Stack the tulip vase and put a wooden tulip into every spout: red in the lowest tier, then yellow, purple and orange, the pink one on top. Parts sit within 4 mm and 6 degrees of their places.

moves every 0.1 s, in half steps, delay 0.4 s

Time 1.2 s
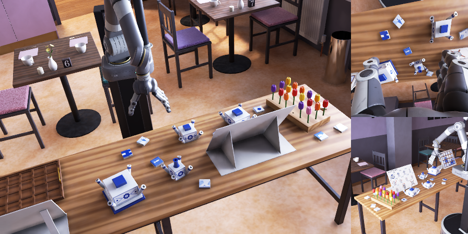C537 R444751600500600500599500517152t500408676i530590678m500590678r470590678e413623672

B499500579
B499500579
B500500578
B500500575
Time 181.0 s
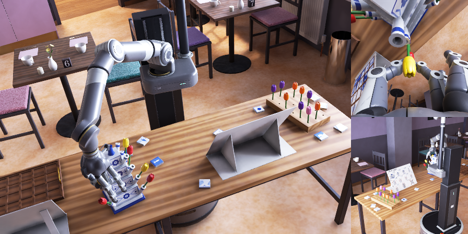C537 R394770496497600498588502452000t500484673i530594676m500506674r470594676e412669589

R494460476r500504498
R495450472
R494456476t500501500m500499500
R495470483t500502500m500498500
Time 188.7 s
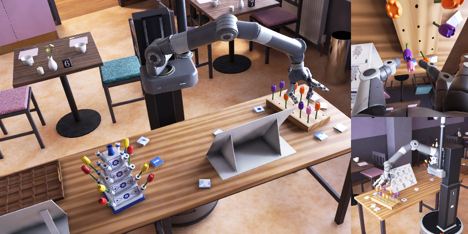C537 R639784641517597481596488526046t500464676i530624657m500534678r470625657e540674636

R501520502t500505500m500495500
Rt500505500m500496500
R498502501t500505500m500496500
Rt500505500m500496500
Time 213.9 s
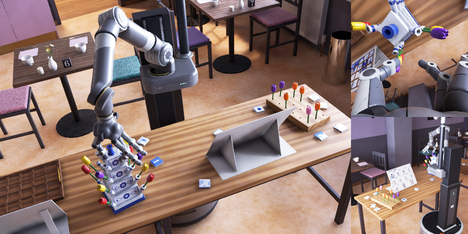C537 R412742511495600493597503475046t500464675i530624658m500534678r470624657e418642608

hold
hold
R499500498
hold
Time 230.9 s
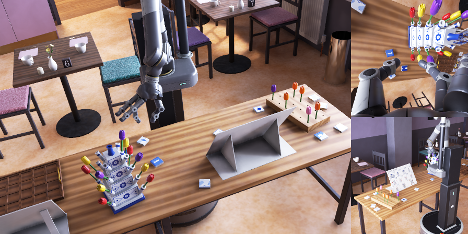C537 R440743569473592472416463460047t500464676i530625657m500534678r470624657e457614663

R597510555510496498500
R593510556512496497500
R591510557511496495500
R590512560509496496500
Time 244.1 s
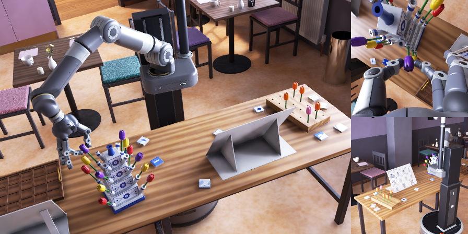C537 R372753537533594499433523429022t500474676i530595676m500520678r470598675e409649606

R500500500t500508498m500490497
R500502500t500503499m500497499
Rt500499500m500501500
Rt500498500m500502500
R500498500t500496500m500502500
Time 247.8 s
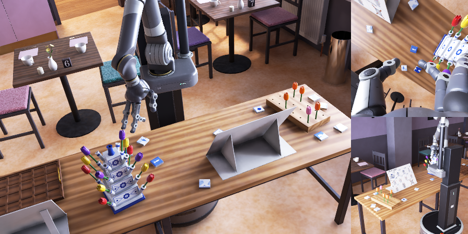C537 R445741577519598504436516425046t500464676i530622659m500534678r470624657e451615650

R601516544502496506500
R600516542502496506500
R602516542502496506500
R601516544502496506500
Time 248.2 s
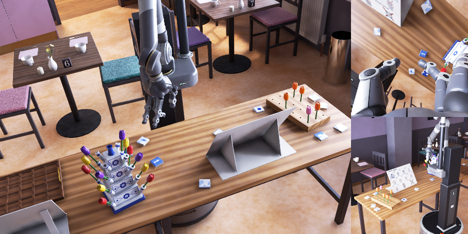C537 R464743585514599506437513424046t500464676i530622659m500534678r470624657e456614659

R600516542502496506500
R600518542502496506500
R600520542502496506500
R601518544502496504500
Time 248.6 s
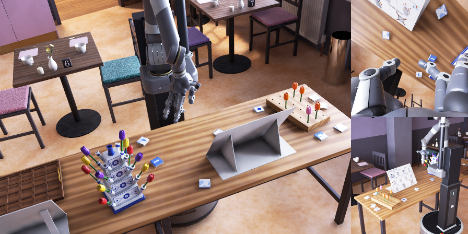C537 R489748596508599508439511422046t500464676i530622659m500534678r470624657e458614661

R599518545502498504500
R599520545502498504500e531516435
R599522545502496506500
R597520546502496506500
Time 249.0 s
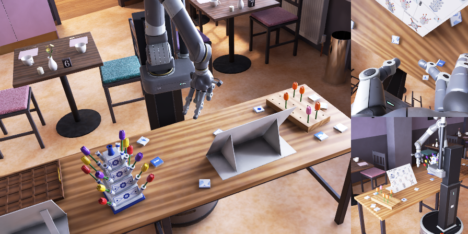C537 R511752605501600509440508420046t500464676i530622659m500534678r470624657e462615654

R598520548502496504500
R598522548502496504500
R597524546502496504500
R597524546500498504500
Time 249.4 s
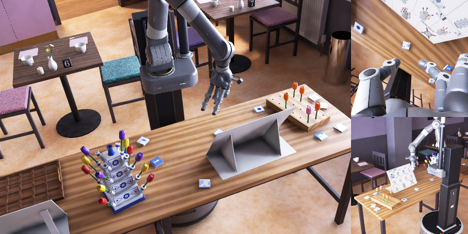C537 R530756614497599510442506419046t500464676i530622659m500534678r470624657e469618640

R596522548500498504500
R595522551502496504500
R594524549502496504500e582554487
R594524549500496504500
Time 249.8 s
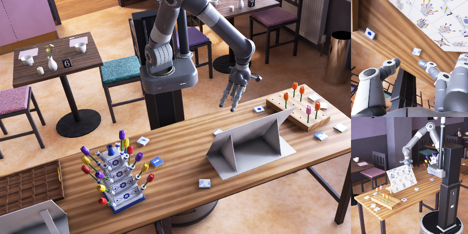C537 R555761626491599511444504417046t500464676i530622659m500534678r470624657e485626629

R595524551500496504500
R596524553502498504500
R593526552502498504500
R593526550501496502500
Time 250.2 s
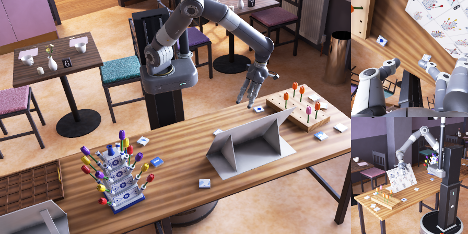C537 R576766637486598511446502416046t500464676i530622659m500534678r470624657e504637626

R592528553501498502500
R592528555e570582538
R588530554e562582539
R583530552499498498500
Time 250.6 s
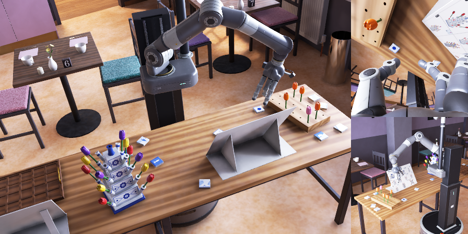C537 R597772648481598512448500415046t500464676i530622659m500534678r470624657e523652629

R565528542
R539528527
R516522508
hold
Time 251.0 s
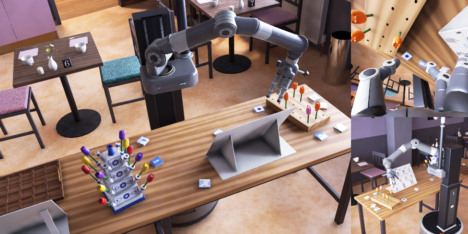C537 R615777658480597512448500414046t500464676i530622659m500534678r470624657e539670638

R502500499
hold
hold
R502514495500502500500t500505500i500502498m500494500
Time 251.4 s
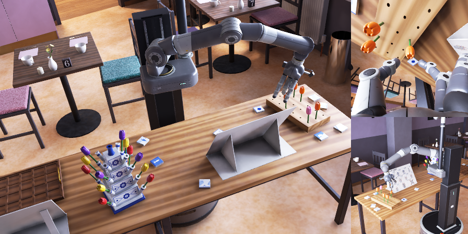C537 R624783665480597511449500414046t500464676i530622659m500534678r470624657e546682646

R502530490
R501540493t500505500m500494500
R501540497501502497500t500505500m500494500
R500532500t500505500m500494500
R500518500t500505500m500494500
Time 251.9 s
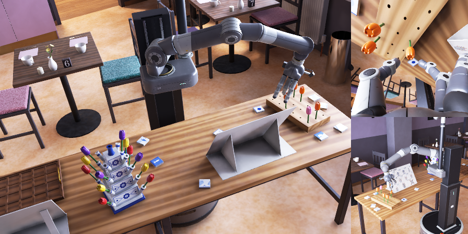C537 R625784665480597512449500414045t500465676i530622659m500533678r470624657e546683645

R500508500t500505500m500494500
Rt500505500m500494500
Rt500501500m500498499
Rt500503499i500502498m500493497r500498502
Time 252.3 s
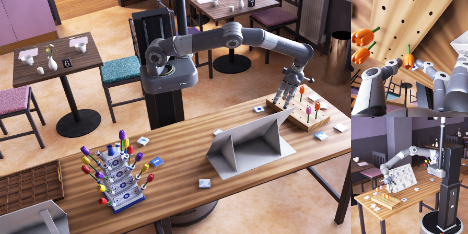C537 R625793664481597512448501415031t500471676i530621660m500525678r470624657e547688645

R500498500t500507497i500498502m500487495r500493506
R498492501t500509496i500494505m500485494
R498472501t500509497i500492506r500492506
R499450498t500510497i500491506m500485495r500492506
R499436498i500493505m500486495r500492506
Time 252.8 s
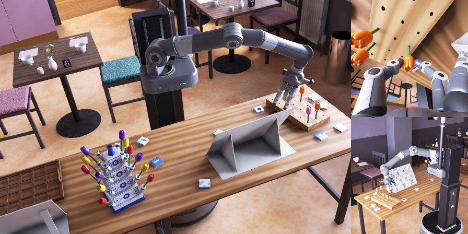C537 R625794664481597512448501415024t500474676i530621660m500521678r470624657e548688645

R492438497i500492505r500492505
R467450483i500492505r500492505e477446475
R447466472r500492505e466438460
R458480478i500495503r500492505
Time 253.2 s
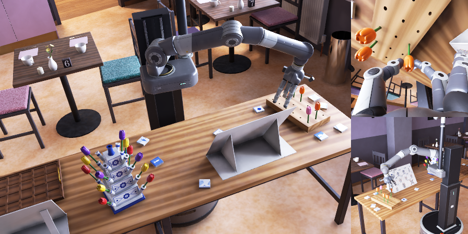C537 R625788664482598512448501415022t500475675i530612667m500520678r470615665e546684645

hold
hold
hold
hold
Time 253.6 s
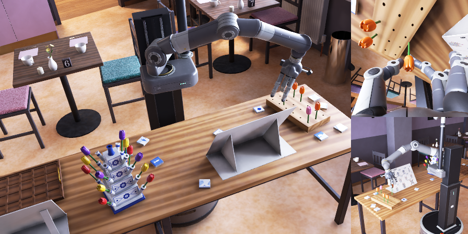C537 R619777660482598512448501415022t500475675i530604672m500520678r470606671e541672640

hold
R461488479
R419474458
R401464446500500500500
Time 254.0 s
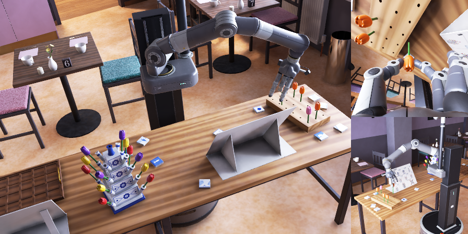C537 R617776660481597512448501415022t500475675i530601674m500520678r470600675e540671639

R402468448498500501500
R407474450497500503500e432434472
R406474451495500504500e435440480
R402472448493500505500e434442488
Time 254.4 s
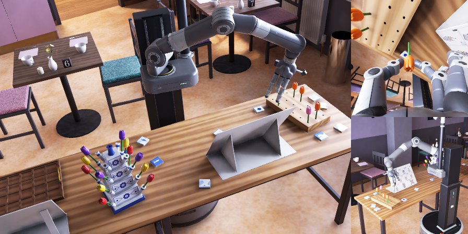C537 R609774655481598512448501415021t500475675i530601674m500520678r470600675e534662635

R405472449493500505500
R407474450493500505500
R407474448493500505500
R404474447492500506500
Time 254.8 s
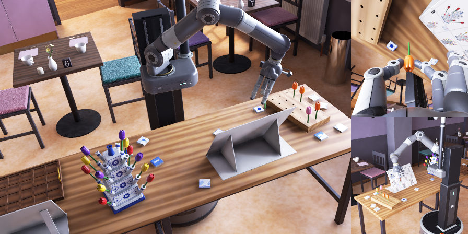C537 R588768644481598510448498415021t500475675i530601674m500520678r470600675e518647629

R404476447492500506500
R407476448492500506500
R407476448492500506500
R407476448493500505500
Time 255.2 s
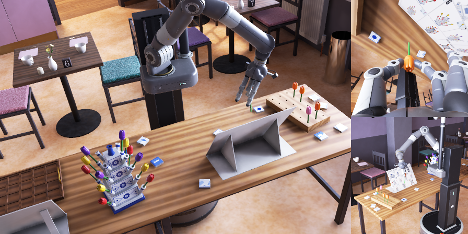C537 R567762633479598505448493415021t500475675i530601674m500520678r470600675e503635629

R405476449493500505500
R405476449492500506500
R406476451490500506500
R406476451490500506500
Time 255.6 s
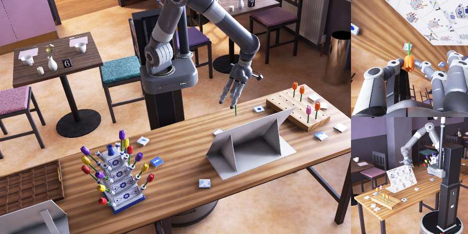C537 R546757621477597499448486416021t500475675i530601674m500520678r470600675e489625634

R404476452492500506500
R404476452492500506500
R404476453491500504500
R405474455491500504500
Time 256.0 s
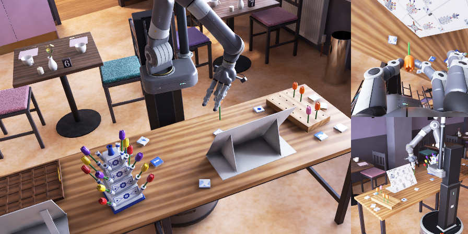C537 R525752610474596493448480417021t500476675i530601674m500520678r470600675e476619643

R403474456492500506500
R402474457492502506500
R402474457489502505500
R402472457489500505500
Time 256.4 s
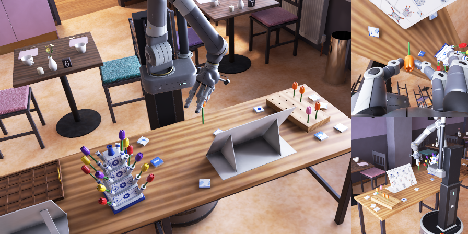C537 R504747599472595487449474418021t500476675i530601674m500520678r470600675e466615653

R401472461492500506500
R401472461492500506500
R399474462491500504500
R400472464491500504500
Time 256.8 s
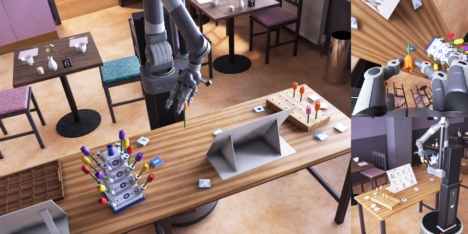C537 R482741590469593482449467421021t500476675i530601674m500520678r470600675e459614664

R398470465492500506500
R398470465492500506500
R399472466491502504500
R398470469491500504500
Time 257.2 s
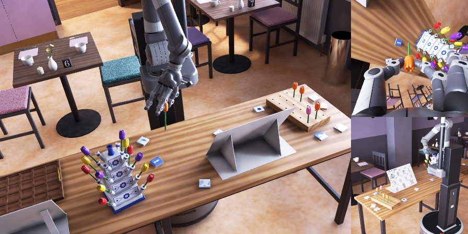C537 R460736581467591476450462423021t500476675i530601674m500520678r470600675e455614672

R398470469492500506500
R401474470493500505500
R412480472493500505500
R438494476
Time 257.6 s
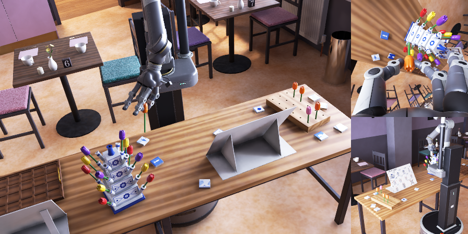C537 R441730575466590472450457425021t500476675i530601674m500520678r470600675e453615677

R468506481
R489510489
hold
R500500500498500501500
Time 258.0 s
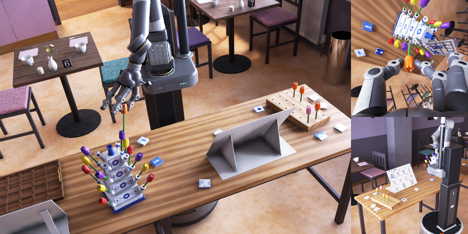C537 R417724568464587467451452427020t500476675i530601674m500519678r470600675e453615676

R500498500
R501502497
R500510489498500501500
R500520480496500502500
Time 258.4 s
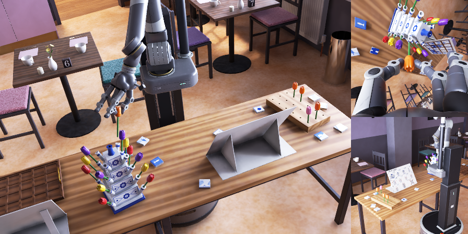C537 R413726566463587467451451427020t500476675i530601674m500519678r470600675e453614672

R497528477
R496530480
R494532481
R494536481
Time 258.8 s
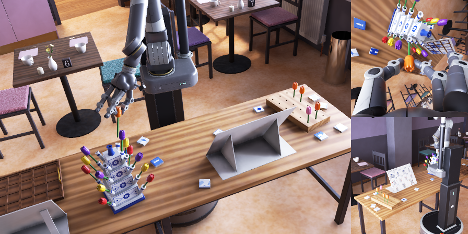C537 R413726565463586466452450428020t500476675i530601674m500519678r470600675e453614671

R496534480
R497530482
R498516490
R499504498
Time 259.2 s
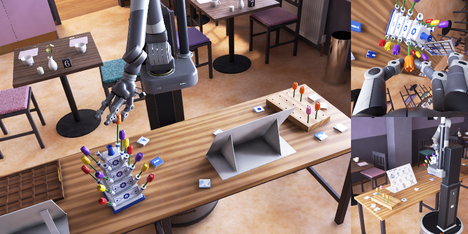C537 R412733560462586465452449428020t500476675i530601674m500519677r470600675e453614661

hold
hold
Rt500507498i500499500m500489497
R499502498t500502499i500499500m500496499
